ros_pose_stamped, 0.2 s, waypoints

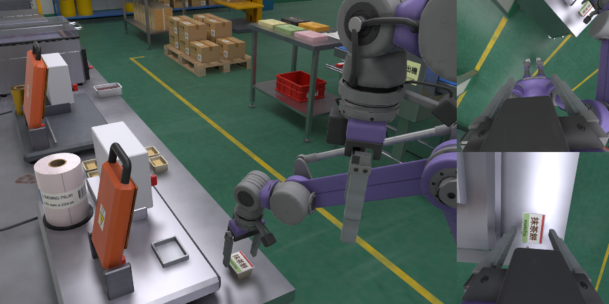R 518 -359 902, 15 -15 -98, -71 -71 0, 70. L 286 -13 1333, 0 0 -100, 0 -100 0, 80. Camera 312 458 1653, 25 -85 -47, -96 -28 0
right_pose: {position: {x: 0.5177, y: -0.3588, z: 0.9023}, orientation: {x: 0.919, y: -0.381, z: 0.098, w: 0.041}}
right_gripper: {position: 0.0701}
left_pose: {position: {x: 0.2864, y: -0.0129, z: 1.3328}, orientation: {x: 1.000, y: 0.000, z: 0.000, w: 0.000}}
left_gripper: {position: 0.0800}

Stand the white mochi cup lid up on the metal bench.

right_pose: {position: {x: 0.5068, y: -0.3693, z: 0.9745}, orientation: {x: 0.919, y: -0.381, z: 0.098, w: 0.041}}
right_gripper: {position: 0.0781}
left_pose: {position: {x: 0.2862, y: -0.0128, z: 1.3328}, orientation: {x: 1.000, y: 0.000, z: 0.000, w: 0.000}}
